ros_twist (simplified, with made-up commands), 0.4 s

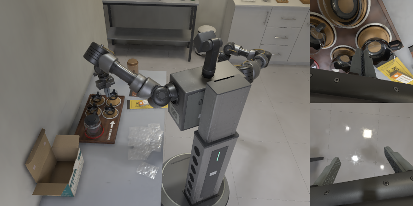R 552 -474 3, 41 -19 -89, -17 -98 12, 96. L 477 449 95, -13 -3 -99, 25 -97 0, 4. Base. Camera -802 650 1175, 68 -29 -67, -38 -92 1

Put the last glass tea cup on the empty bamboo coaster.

right_twist: {linear: {x: 0.000, y: 0.000, z: 0.000}, angular: {x: 0.00, y: 0.00, z: 0.00}}
right_gripper: {position: 0.096}
left_twist: {linear: {x: -0.004, y: -0.001, z: -0.061}, angular: {x: 0.00, y: 0.00, z: 0.12}}
left_gripper: {position: 0.000}
cmd_vel: {linear: {x: 0.000, y: 0.000}, angular: {z: 0.000}}
